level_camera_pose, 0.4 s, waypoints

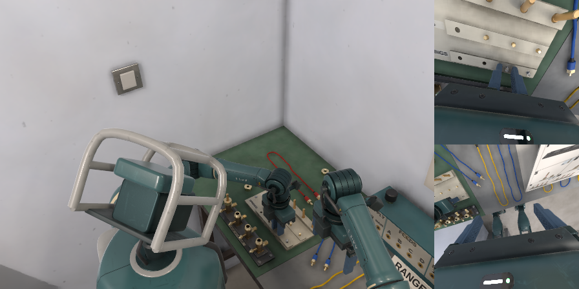R 200 829 594, 0 100 0, 39 0 -92, 110. L 106 1067 850, 0 100 0, 49 0 -87, 20. Base. Camera 1096, -5 64 77, 100 8 0
R550707398500600500539500408110 L526767462500600500549500413020 B500500500

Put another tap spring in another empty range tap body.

L526767462500600499550499413000
